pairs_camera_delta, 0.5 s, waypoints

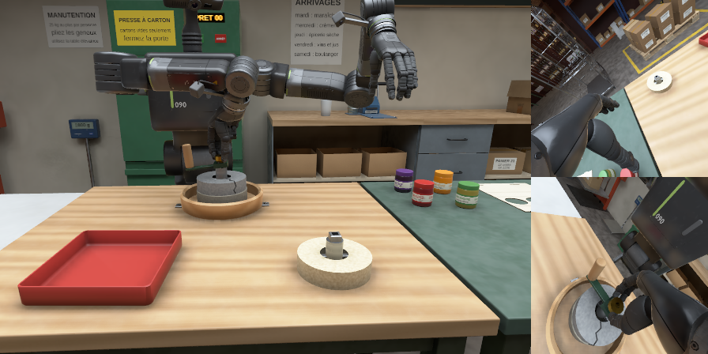R -116 -57 892, 1 96 27, -51 -23 83, 26, tips 16 25 124, 25 66 126, 7 68 125, -10 43 56, -22 41 51. L 269 -192 785, 0 96 27, -11 -27 96, 96, tips 15 12 123, 21 -106 124, 4 -106 125, -13 -107 122, -28 -104 102. Camera 326, 0 -96 -27

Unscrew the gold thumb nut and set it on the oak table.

R: position x=+0 y=+1 z=+0 rotation rx=+0.2 ry=+59.7 rz=+16.9 grip=+14 thumb thumb_x=-1 thumb_y=-6 thumb_z=+0 index index_x=-1 index_y=+9 index_z=+0 middle middle_x=+0 middle_y=+7 middle_z=+0 ring ring_x=+0 ring_y=-3 ring_z=+5 little little_x=+0 little_y=-1 little_z=+3 | L: position x=+0 y=+0 z=+0
